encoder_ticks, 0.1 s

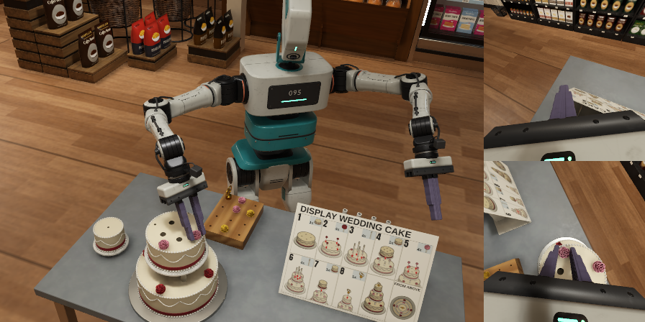R joints 98 62 -87 67 98 -78 -19, 605 -459 1066, 39 17 -91, 39 -92 -1, 28. L joints 109 28 -106 63 84 -53 39, 761 204 1132, 70 -6 -71, -6 -100 3, 0. Torso joints 393. Base. Camera 1504 -615 1979, -77 24 -59, 27 96 4
3166,2756,1064,2806,3159,1163,1835,28,3287,2364,838,2768,2999,1448,2488,0,393,0,0,2048

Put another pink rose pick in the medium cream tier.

3165,2755,1064,2806,3159,1163,1835,42,3287,2365,838,2768,2999,1448,2489,0,393,0,0,2048
